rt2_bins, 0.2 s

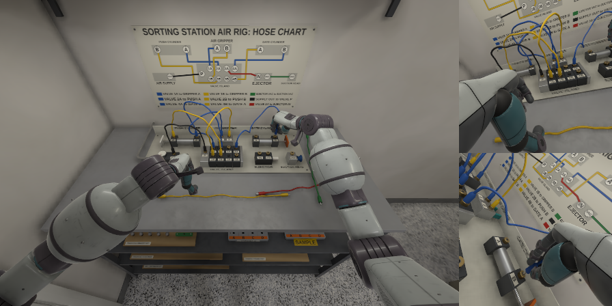R 846 -244 100, 47 -1 -88, 71 60 37, 0, tips 18 49 153, 36 69 156, 8 61 152. L 527 133 115, 11 -24 -96, -97 -26 -5, 35, tips 23 -20 140, 23 -96 142, 9 -54 93. Base. Head 0 45. Camera 117 0 666, 71 0 -71, 0 -100 0

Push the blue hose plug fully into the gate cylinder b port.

0 130 128 127 128 128 128 255 128 128 128 128 128 128 128 128 128 128 128 128 128 128 128 179 128 128 128 128 128 128 128 128 128 128 128 128 128 128
